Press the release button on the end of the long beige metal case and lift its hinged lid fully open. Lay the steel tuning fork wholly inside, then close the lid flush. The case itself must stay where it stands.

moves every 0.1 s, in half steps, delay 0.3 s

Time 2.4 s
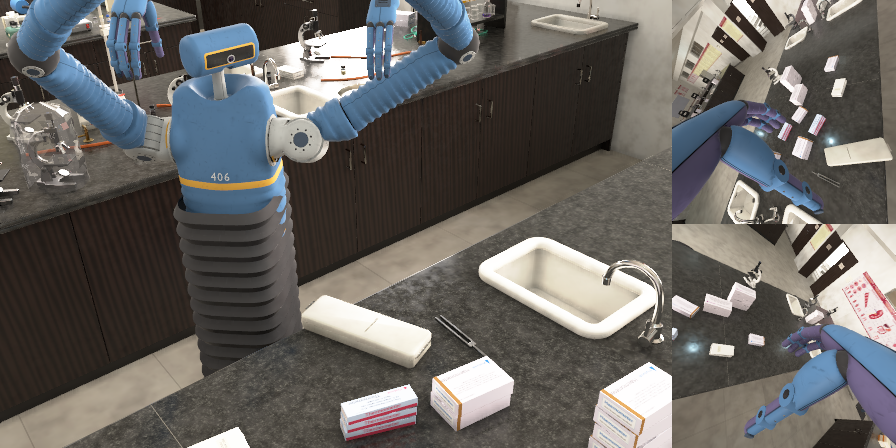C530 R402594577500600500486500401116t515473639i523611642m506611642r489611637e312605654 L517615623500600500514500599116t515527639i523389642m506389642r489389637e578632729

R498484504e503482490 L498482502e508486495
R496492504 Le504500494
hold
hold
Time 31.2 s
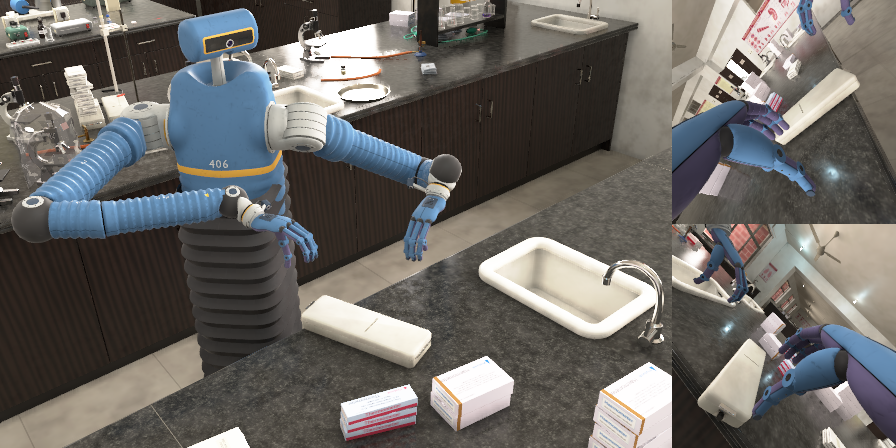C530 R463741624544585471571447453087t515491641i523592642m506592642r490593638e303699617 L542749641487597478547526585086t515509641i523408642m506408642r489407637e560757780

R498496502
hold
hold
hold
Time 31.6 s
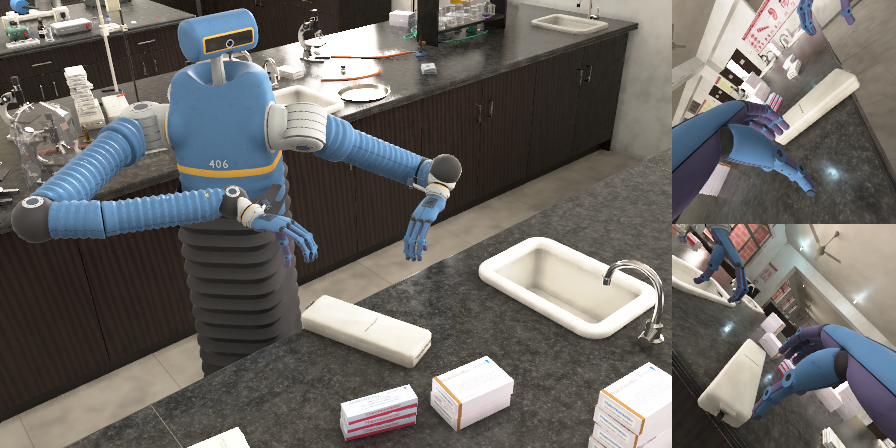C530 R463741624544585471571447453087t515491641i523592642m506592642r490593638e303699617 L542749641487597478547526585086t515509641i523408642m506408642r489407637e560757780

hold
hold
hold
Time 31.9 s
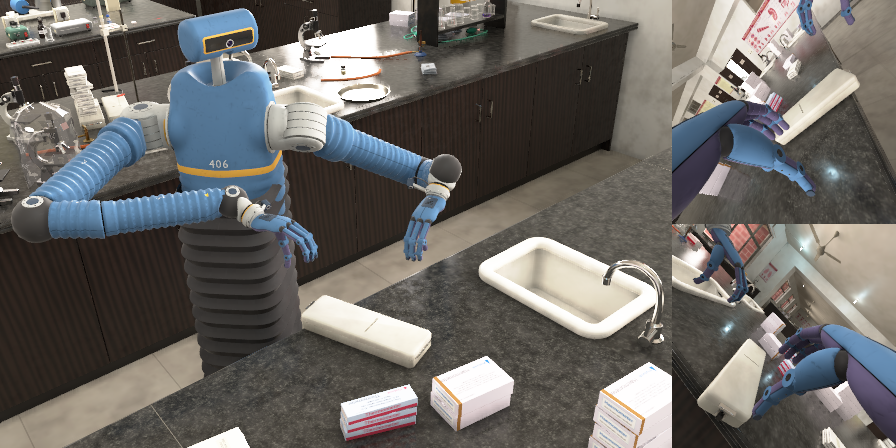C530 R463741624544585471571447453087t515491641i523592642m506592642r490593638e303699617 L542749641487597478547526585086t515509641i523408642m506408642r489407637e560757780

hold
hold
hold
hold
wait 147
done
